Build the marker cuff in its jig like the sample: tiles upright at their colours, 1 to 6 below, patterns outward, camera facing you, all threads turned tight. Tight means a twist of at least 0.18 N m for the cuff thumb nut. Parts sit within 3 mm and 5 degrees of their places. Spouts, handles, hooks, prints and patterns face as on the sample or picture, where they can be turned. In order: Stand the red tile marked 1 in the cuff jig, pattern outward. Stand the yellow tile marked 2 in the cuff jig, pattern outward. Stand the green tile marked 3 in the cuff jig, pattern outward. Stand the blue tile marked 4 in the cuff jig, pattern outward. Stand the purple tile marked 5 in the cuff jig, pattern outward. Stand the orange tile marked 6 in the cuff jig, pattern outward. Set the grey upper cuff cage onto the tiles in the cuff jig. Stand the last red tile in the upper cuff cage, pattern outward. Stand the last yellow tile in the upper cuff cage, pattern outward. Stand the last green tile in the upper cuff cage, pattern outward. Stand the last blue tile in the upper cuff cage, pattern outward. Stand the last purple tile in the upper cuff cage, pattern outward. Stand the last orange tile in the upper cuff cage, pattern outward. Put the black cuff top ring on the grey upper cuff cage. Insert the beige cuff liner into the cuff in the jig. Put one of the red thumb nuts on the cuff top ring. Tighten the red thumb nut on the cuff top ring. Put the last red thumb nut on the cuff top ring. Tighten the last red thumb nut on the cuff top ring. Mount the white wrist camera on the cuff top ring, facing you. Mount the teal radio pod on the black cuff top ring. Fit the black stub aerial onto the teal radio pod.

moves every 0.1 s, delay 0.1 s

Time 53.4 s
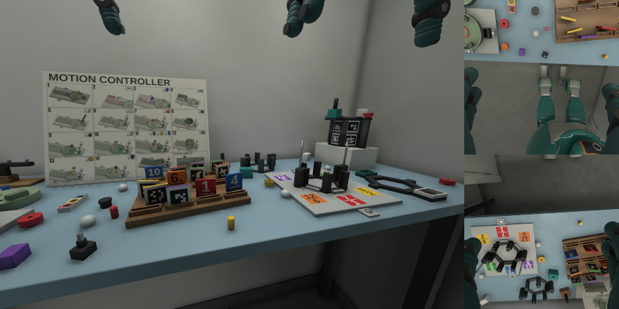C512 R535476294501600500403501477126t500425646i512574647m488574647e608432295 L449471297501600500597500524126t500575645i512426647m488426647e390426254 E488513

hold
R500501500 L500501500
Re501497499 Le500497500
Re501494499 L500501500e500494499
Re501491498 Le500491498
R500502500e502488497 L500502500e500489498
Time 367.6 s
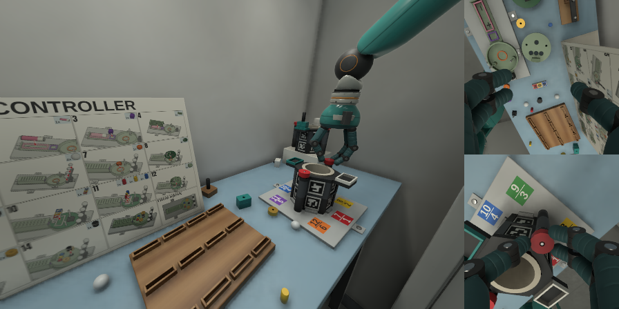C520 R572543357500600500598500480020t500479645i512516646m488518647e603434311 L406502262501600500471500596062t500540645i512461646m488461646e397454189 E454520

Rt500493501i500510501m500509500
Rt500496501m500505500
hold
R500499500
R500494500
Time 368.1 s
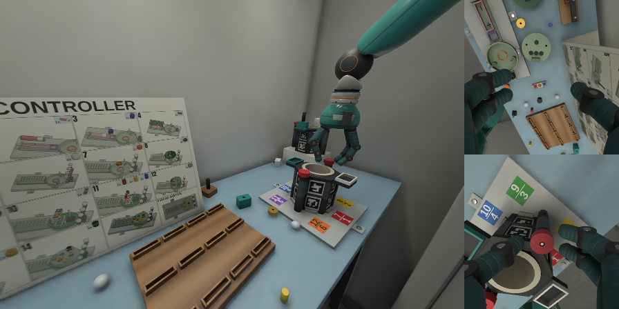C520 R572543357500600500598500480037t500472646i512526646m488526647e603434311 L406502262501600500471500596062t500540645i512461646m488461646e397454189 E454520

R500490500
R500489499
R500490500
hold
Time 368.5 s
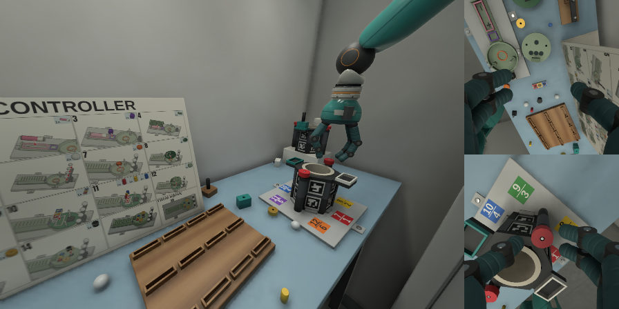C520 R572539357500600500598500480037t500472646i512526647m488526647e603432309 L406502262501600500471500596062t500540645i512461646m488461646e397454189 E454520

R500499500
hold
hold
R493494503500499500500t500496500i500505500m500505500
R486488505500495500500t500494500i500506500m500506500
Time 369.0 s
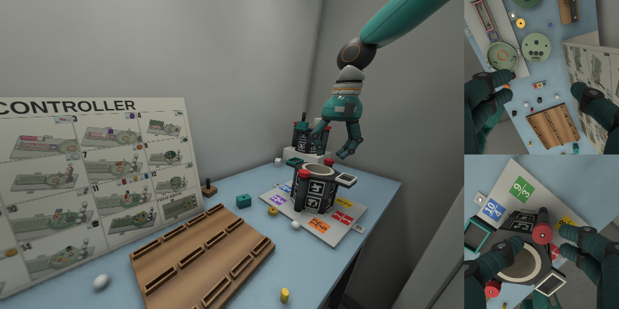C520 R572538357500600500598500480037t500472646i512526647m488526647e603431308 L406502262501600500471500596062t500540645i512461646m488461646e397454189 E454520

R481487508500480500500
R480490511501464500500i500503500
R482494512501456500500
R486497511501452500500
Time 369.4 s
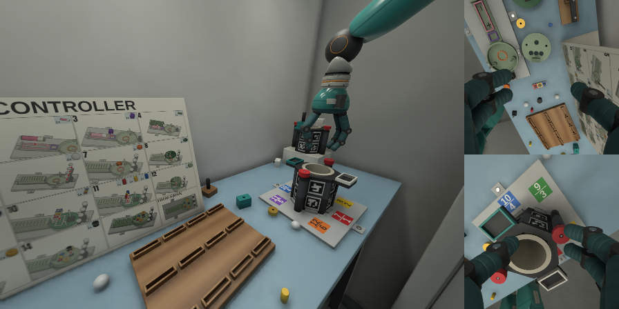C520 R565533360500600500600500510048t500467646i512532647m488532647e604434310 L406502262501600500471500596062t500540645i512461646m488461646e397454189 E454520

R487498510501451500500
R487498510501450500500
R487498510501450500500
R488498510501450500500
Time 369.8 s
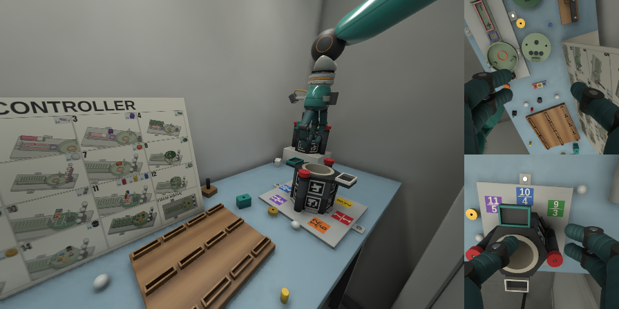C520 R559532365500600500567500575048t500467646i512532647m488532647e605443315 L406502262501600500471500596062t500540645i512461646m488461646e397454189 E454520

R488498511501450500500
R488499511501451500500
R488500511502451499500
R489502512502450499500
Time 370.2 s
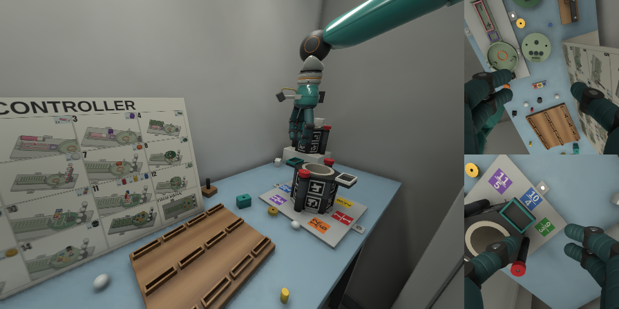C520 R553531370500600500497500600048t500467646i512532647m488532647e605452320 L406502262501600500471500596062t500540645i512461646m488461646e397454189 E454520

R489503513502450498500
R490505514502451497500
R491507514502451497500
R492508515503451496500
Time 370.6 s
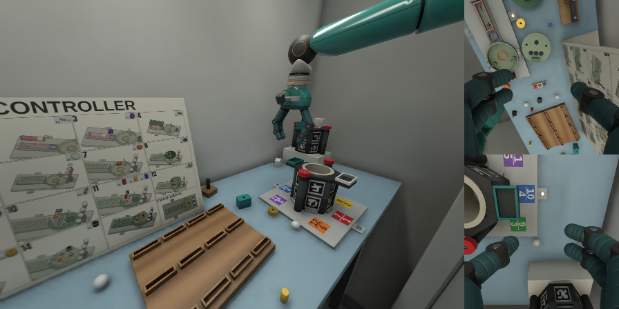C520 R548533375502600502429500571048t500467646i512532647m488532647e602462325 L406502262501600500471500596062t500540645i512461646m488461646e397454189 E454520

R493510517503451494500
R493513518502451493500
R493516519502451492500
R494516519502451491500
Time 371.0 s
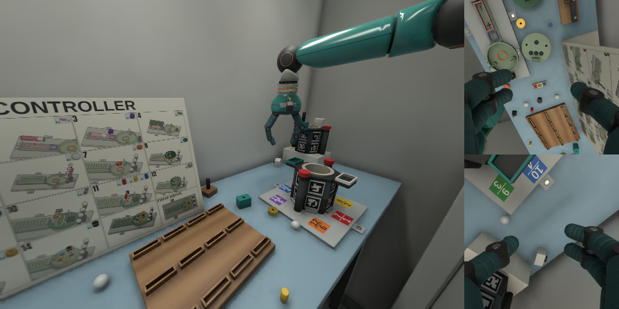C520 R545538383507600507400507504048t500467646i512532647m488532647e597472329 L406502262501600500471500596062t500540645i512461646m488461646e397454189 E454520

R495516520501451490500e484512508
R496517520501452489500
R498520522500457489500
R501522524499463490500
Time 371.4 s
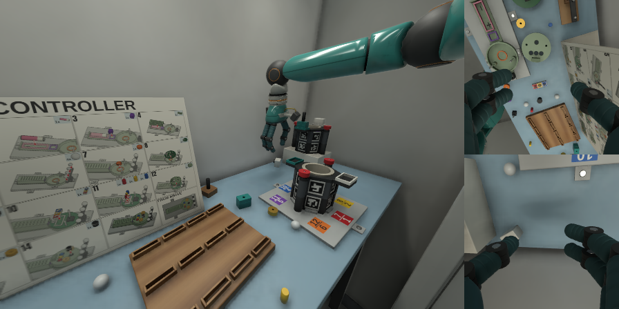C520 R543545392514598515426520436048t500467646i512532647m488532647e589478333 L406502262501600500471500596062t500540645i512461646m488461646e397454189 E454520

R503521524500474493500
R506519521500485496500
R508518519
R508517518501498500500
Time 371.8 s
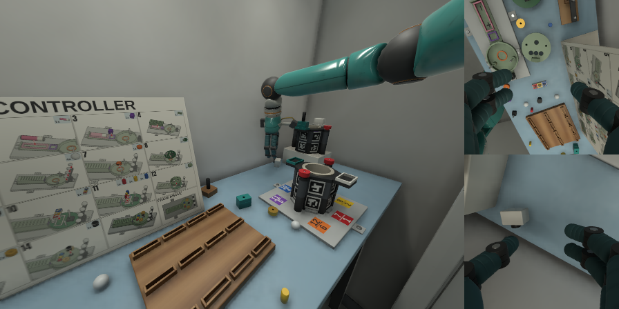C520 R544554402518597519460524411048t500467646i512532647m488532647e582485335 L406502262501600500471500596062t500540645i512461646m488461646e397454189 E454520

R507514516
R507511513
R504507507
hold
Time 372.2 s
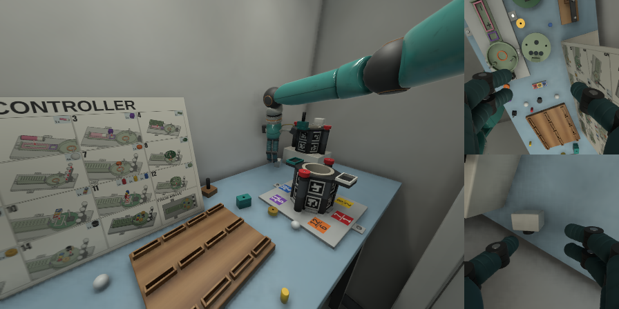C520 R548560409517597519462525411048t500467646i512532647m488532647e577489336 L406502262501600500471500596062t500540645i512461646m488461646e397454189 E454520

hold
hold
R505502503
R509505506500501500500
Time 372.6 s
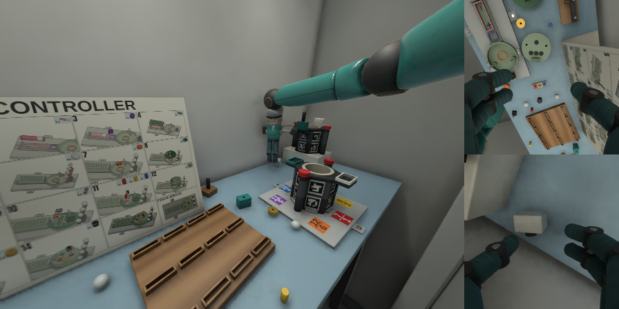C520 R548561409518596520462525411048t500467646i512532647m488532647e577490336 L406502262501600500471500596062t500540645i512461646m488461646e397454189 E454520

R510506507
R510506507501501501500
R507507505
R504509503
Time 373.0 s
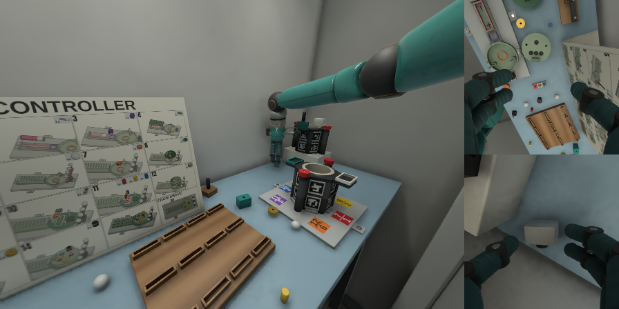C520 R553564412517596520461525412048t500467646i512532647m488532647e576491336 L406502262501600500471500596062t500540645i512461646m488461646e397454189 E454520

R502509502
R501509501
R500505501
hold
